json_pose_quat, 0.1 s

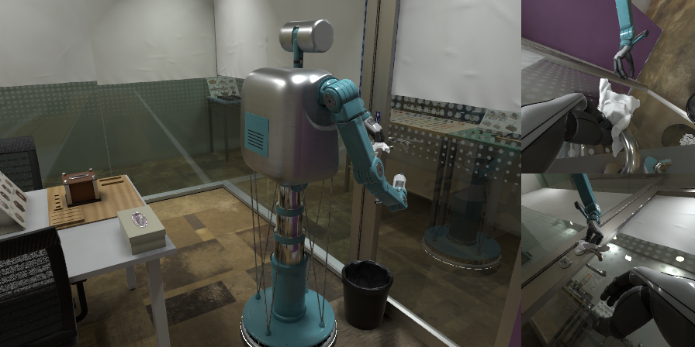R 527 -144 861, 72 48 -50, 42 27 87, 30, tips 15 24 124, 24 69 126, 7 70 125. L 616 85 1008, 42 -1 -91, 3 100 0, 0, tips 13 -43 126, 21 -49 125, 3 -49 126. Base. Camera -866 -1213 1517, 48 81 -34, 86 -52 -2
{"right": {"position": [0.527, -0.144, 0.861], "rotation": [0.236, 0.411, 0.762, 0.441], "gripper": 0.030, "thumb": [0.015, 0.024, 0.124], "index": [0.024, 0.069, 0.126], "middle": [0.007, 0.070, 0.125]}, "left": {"position": [0.616, 0.085, 1.008], "rotation": [0.216, 0.014, 0.976, -0.002], "gripper": 0.000, "thumb": [0.013, -0.043, 0.126], "index": [0.021, -0.049, 0.125], "middle": [0.003, -0.049, 0.126]}, "base": [0.000, 0.000, 0.000]}

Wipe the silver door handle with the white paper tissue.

{"left": {"position": [0.614, 0.100, 1.007], "rotation": [0.216, 0.014, 0.976, -0.001], "thumb": [0.016, -0.061, 0.119], "index": [0.020, -0.039, 0.121], "middle": [0.005, -0.042, 0.123]}}
